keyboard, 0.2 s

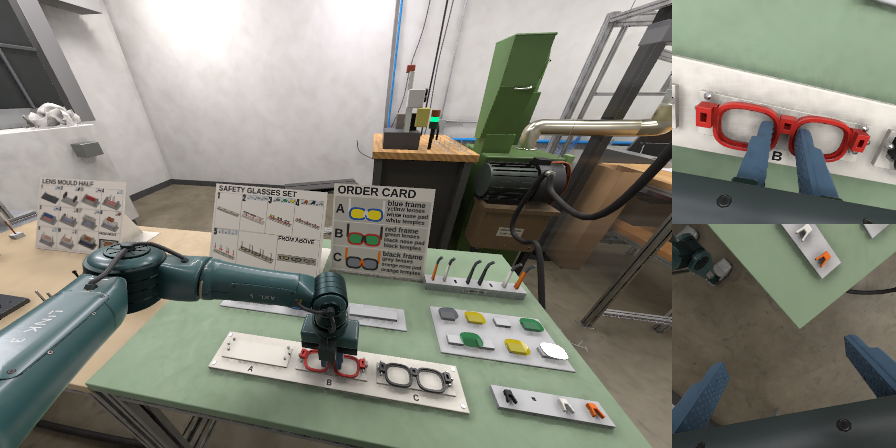R 513 355 79, -1 100 2, 60 -1 80, 110. L -10 513 280, 1 100 0, 99 -1 -16, 23. Base. Head 4 30. Camera 546, 0 50 87, 100 0 0

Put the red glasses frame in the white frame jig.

L> f1 z15
